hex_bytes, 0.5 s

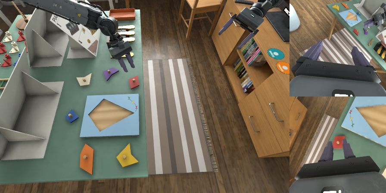R -93 594 508, 35 84 -42, -79 2 -61, 33. L 377 467 557, -66 58 -49, -68 -16 72, 94. Camera 1494, -2 87 49, 100 2 0

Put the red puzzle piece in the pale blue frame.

6C17629AD617742AF2A71800800800800800800000
